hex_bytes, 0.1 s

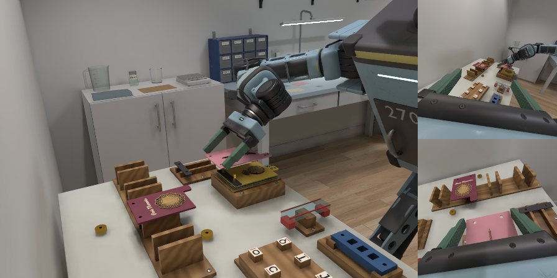R 3 343 802, -72 60 -33, -42 -1 91, 99. L 323 165 394, -79 13 60, 61 17 77, 110. Base. Camera 451, -2 35 94, 100 6 0

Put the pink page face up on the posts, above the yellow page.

79B7D1802800800800318800800800800800800000800800800
